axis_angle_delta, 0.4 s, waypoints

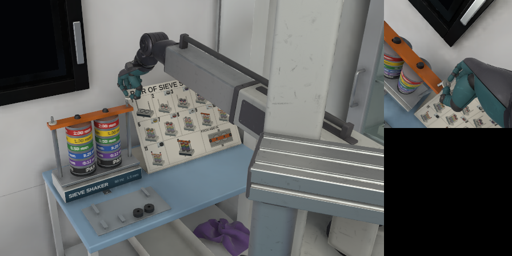R 487 717 278, 0 0 -100, 46 89 0, 0, tips 17 32 105, 18 62 105, 7 32 73, -8 29 66, -17 31 58. Base. Camera -677 154 814, 86 26 -45, 30 -96 2

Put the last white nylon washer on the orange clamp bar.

position: -0.5 0.4 -0.8; gripper: 0.0; thumb: -0.1 0.3 -0.2; index: 0.1 -0.6 -0.3; middle: 0.0 0.0 0.0; ring: 0.0 0.0 -0.1; little: 0.1 0.0 0.1
base: 0.0 0.0 0.0
